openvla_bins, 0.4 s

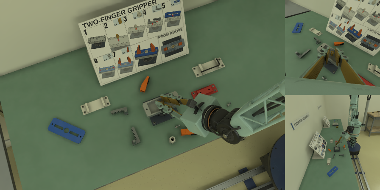R 83 27 1225, -60 -20 78, 62 -73 29, 23. Base. Camera 1244, -1 -37 -93

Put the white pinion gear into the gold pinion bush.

135 134 108 128 130 133 62 128 128 128
